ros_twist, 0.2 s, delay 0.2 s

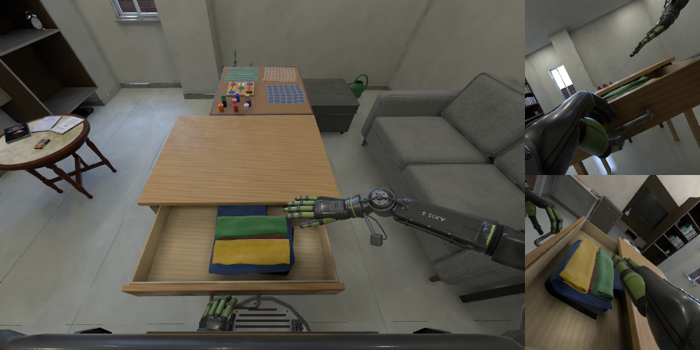R 386 -169 801, 6 28 -96, 16 95 28, 29, tips 56 104 74, 27 143 97, 4 154 102, -18 145 98, -40 123 85. L 159 90 697, 64 -28 -71, -74 0 -67, 33, tips 15 -23 125, 21 -71 126, 4 -71 126, -13 -72 122, -28 -73 109. Base. Head 0 50. Camera 96 -1 1403, 64 0 -77, 0 -100 0

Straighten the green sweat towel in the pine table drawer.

right_twist: {linear: {x: 0.000, y: 0.000, z: 0.000}, angular: {x: 0.00, y: 0.00, z: 0.00}}
right_gripper: {position: 0.029}
right_thumb: {thumb_x: 0.000, thumb_y: 0.000, thumb_z: 0.000}
right_index: {index_x: 0.000, index_y: 0.000, index_z: 0.000}
right_middle: {middle_x: 0.000, middle_y: 0.000, middle_z: 0.000}
right_ring: {ring_x: 0.000, ring_y: 0.000, ring_z: 0.000}
right_little: {little_x: 0.000, little_y: 0.000, little_z: 0.000}
left_twist: {linear: {x: 0.014, y: -0.005, z: -0.020}, angular: {x: 0.00, y: 0.00, z: 0.00}}
left_gripper: {position: 0.033}
left_thumb: {thumb_x: 0.000, thumb_y: 0.000, thumb_z: 0.000}
left_index: {index_x: 0.000, index_y: 0.000, index_z: 0.000}
left_middle: {middle_x: 0.000, middle_y: 0.000, middle_z: 0.000}
left_ring: {ring_x: 0.000, ring_y: 0.000, ring_z: 0.000}
left_little: {little_x: 0.000, little_y: 0.000, little_z: 0.000}
cmd_vel: {linear: {x: 0.000, y: 0.000}, angular: {z: 0.00}}
head: {pan: 0.00, tilt: 0.00}
